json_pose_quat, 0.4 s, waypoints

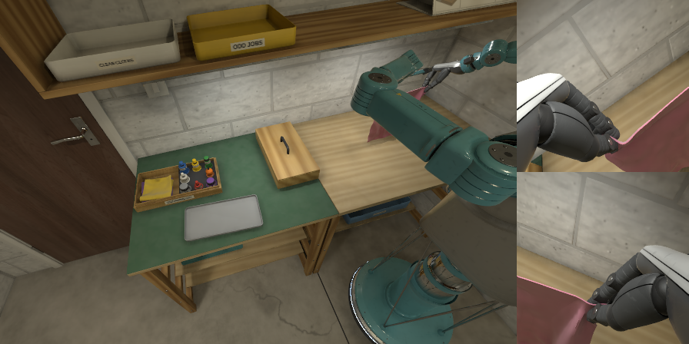R 606 -207 1058, 1 43 -90, 100 -2 0, 0, tips 15 42 125, 22 50 125, 4 46 124. L 607 -2 1057, 0 -19 -98, -100 2 0, 0, tips 13 -40 125, 22 -49 125, 5 -49 126. Base. Camera -118 705 1609, 65 -13 -75, -26 -96 -6
{"right": {"position": [0.606, -0.207, 1.058], "rotation": [0.154, -0.696, -0.683, -0.157], "gripper": 0.000, "thumb": [0.015, 0.042, 0.125], "index": [0.022, 0.050, 0.125], "middle": [0.004, 0.046, 0.124]}, "left": {"position": [0.607, -0.002, 1.057], "rotation": [0.068, 0.698, -0.710, 0.067], "gripper": 0.000, "thumb": [0.013, -0.040, 0.125], "index": [0.022, -0.049, 0.125], "middle": [0.005, -0.049, 0.126]}, "base": [0.000, 0.000, 0.000]}

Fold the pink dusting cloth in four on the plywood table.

{"right": {"position": [0.607, -0.209, 1.057], "rotation": [0.156, -0.694, -0.684, -0.160], "thumb": [0.018, 0.067, 0.114], "index": [0.019, 0.033, 0.118], "middle": [0.005, 0.041, 0.122]}, "left": {"position": [0.608, -0.002, 1.058], "rotation": [0.063, 0.700, -0.708, 0.066], "thumb": [0.017, -0.067, 0.113], "index": [0.019, -0.033, 0.117], "middle": [0.005, -0.040, 0.121]}}
